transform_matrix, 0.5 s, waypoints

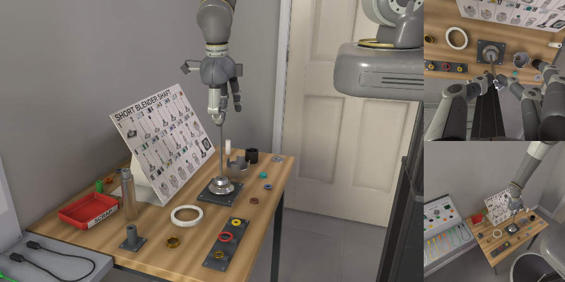R 455 32 1030, 0 -9 -100, 7 -99 9, 2, tips 0 -12 174, 30 94 176, 0 13 176, -30 94 177. Base. Camera 155 885 1326, 33 -87 -38, -94 -35 -1
matrix: 0.998 0.065 -0.004 0.455 0.065 -0.994 -0.087 0.032 -0.010 0.086 -0.996 1.030; gripper: 0.002; thumb: 0.000 -0.012 0.174; index: 0.030 0.094 0.176; middle: 0.000 0.013 0.176; ring: -0.030 0.094 0.177
base: 0.000 0.000 0.000

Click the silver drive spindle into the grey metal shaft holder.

matrix: 0.998 0.064 -0.009 0.455 0.063 -0.994 -0.090 0.031 -0.015 0.089 -0.996 1.017; gripper: 0.000; thumb: 0.000 0.023 0.151; middle: 0.000 -0.040 0.136
